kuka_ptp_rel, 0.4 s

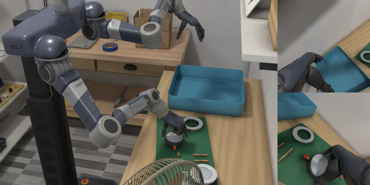R joints 23 54 -95 87 20 -66 67, 507 -5 878, 0 -1 -100, 98 18 0, 61, tips 15 -5 125, 15 99 126, 6 43 71, -10 41 62, -21 39 56. L joints -12 93 71 91 -57 -100 -71, 512 400 1181, 0 0 -100, -100 0 0, 96, tips 15 12 123, 21 -106 124, 4 -106 125, -13 -107 122, -28 -104 102. Torso joints 661. Base. Camera 650 -1193 1839, -21 82 -52, 97 23 -2

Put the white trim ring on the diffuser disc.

R: PTP_REL {A1 -4.87, A2 5.24, A3 2.97, A4 -3.48, A5 8.99, A6 4.74, A7 -10.04}
R: GRIP(62.0)
R: SET_thumb({thumb_x -0.1, thumb_y -1.6, thumb_z -0.1})
R: SET_middle({middle_x 0.0, middle_y 0.1, middle_z 1.2})
R: SET_ring({ring_x 0.0, ring_y 0.0, ring_z 1.7})
R: SET_little({little_x 1.0, little_y 0.1, little_z 3.1})
L: PTP_REL {A1 0.03, A2 -0.09, A3 0.10, A4 -0.03, A5 0.08, A6 0.09, A7 -0.01}
